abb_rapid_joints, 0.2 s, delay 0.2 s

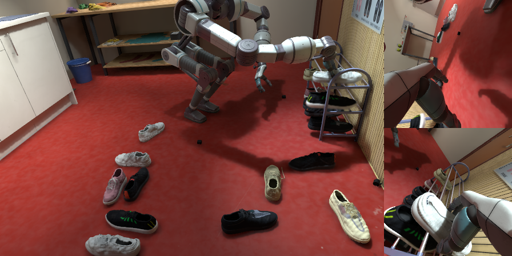R joints 114 7 -72 59 92 -56 -81, 952 203 443, 38 16 -91, -37 93 1, 90, tips 22 3 154, 30 114 155, 6 113 155. L joints 45 76 -58 128 -6 -12 -4, 475 243 248, 58 0 -81, 0 100 0, 108, tips 21 6 153, 30 -122 155, 6 -122 155. Torso joints 49. Base. Camera 1421 -1527 1109, -62 60 -51, 74 67 -11
T_ROB_R: MoveAbsJ [114.5,7.4,-72.1,59.1,92.1,-56.0,-81.1], vmax, fine, tool0;
T_ROB_R: g_MoveTo 89.9;
T_ROB_R: Set_thumb [21.7,3.3,153.6];
T_ROB_R: Set_index [30.1,113.9,155.0];
T_ROB_R: Set_middle [6.3,113.4,154.9];
T_ROB_L: MoveAbsJ [45.0,76.0,-58.2,127.6,-6.3,-12.2,-3.7], vmax, fine, tool0;
T_ROB_L: g_MoveTo 108.1;
T_ROB_L: Set_thumb [21.3,6.4,153.2];
T_ROB_L: Set_index [29.6,-122.1,154.7];
T_ROB_L: Set_middle [5.9,-122.1,154.7];
Set_torso [49.4];
Set_base [0.0,0.0,0.0];

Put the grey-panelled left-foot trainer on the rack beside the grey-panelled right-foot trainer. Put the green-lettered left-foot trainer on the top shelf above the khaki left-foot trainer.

T_ROB_R: MoveAbsJ [114.4,7.6,-72.1,59.6,92.0,-55.9,-80.8], vmax, fine, tool0;
T_ROB_R: g_MoveTo 90.4;
T_ROB_R: Set_thumb [21.7,2.8,153.6];
T_ROB_R: Set_index [30.1,113.4,154.9];
T_ROB_R: Set_middle [6.3,114.5,154.9];
T_ROB_L: MoveAbsJ [45.1,76.0,-58.3,127.5,-6.2,-12.1,-3.8], vmax, fine, tool0;
T_ROB_L: g_MoveTo 107.9;
T_ROB_L: Set_index [29.3,-121.6,154.8];
T_ROB_L: Set_middle [6.0,-122.0,154.7];
Set_base [-0.1,0.0,0.0];
